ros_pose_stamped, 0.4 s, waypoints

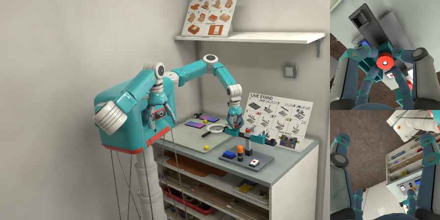R 285 -209 453, 0 0 -100, 0 100 0, 126, tips 0 -73 123, 72 0 123, 0 72 123, -72 0 123. L 380 402 183, 0 0 -100, 5 100 0, 34, tips 0 24 123, 24 0 123, 0 -24 123, -24 0 123. Base. Camera 1040 -1264 961, -53 78 -34, 84 53 -11
right_pose: {position: {x: 0.2850, y: -0.2094, z: 0.4533}, orientation: {x: 0.000, y: -1.000, z: 0.000, w: 0.001}}
right_gripper: {position: 0.1261}
right_thumb: {thumb_x: 0.0000, thumb_y: -0.0726, thumb_z: 0.1232}
right_index: {index_x: 0.0724, index_y: 0.0000, index_z: 0.1233}
right_middle: {middle_x: 0.0000, middle_y: 0.0724, middle_z: 0.1233}
right_ring: {ring_x: -0.0724, ring_y: 0.0000, ring_z: 0.1233}
left_pose: {position: {x: 0.3800, y: 0.4020, z: 0.1829}, orientation: {x: -0.027, y: -1.000, z: 0.002, w: 0.001}}
left_gripper: {position: 0.0344}
left_thumb: {thumb_x: 0.0000, thumb_y: 0.0239, thumb_z: 0.1228}
left_index: {index_x: 0.0239, index_y: 0.0000, index_z: 0.1231}
left_middle: {middle_x: 0.0000, middle_y: -0.0239, middle_z: 0.1233}
left_ring: {ring_x: -0.0241, ring_y: 0.0000, ring_z: 0.1230}
base: {forward: 0.0000, left: 0.0000, turn_left: 0.000}

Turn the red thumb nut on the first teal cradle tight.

right_pose: {position: {x: 0.2847, y: -0.2103, z: 0.4535}, orientation: {x: 0.000, y: -1.000, z: 0.000, w: 0.001}}
left_pose: {position: {x: 0.3804, y: 0.4020, z: 0.1833}, orientation: {x: -0.028, y: -1.000, z: 0.002, w: 0.001}}
left_gripper: {position: 0.0094}
left_thumb: {thumb_x: 0.0000, thumb_y: 0.0170, thumb_z: 0.1228}
left_index: {index_x: 0.0158, index_y: 0.0000, index_z: 0.1232}
left_middle: {middle_x: 0.0000, middle_y: -0.0153, middle_z: 0.1234}
left_ring: {ring_x: -0.0160, ring_y: 0.0000, ring_z: 0.1231}
base: {forward: 0.0001, left: 0.0000, turn_left: 0.000}
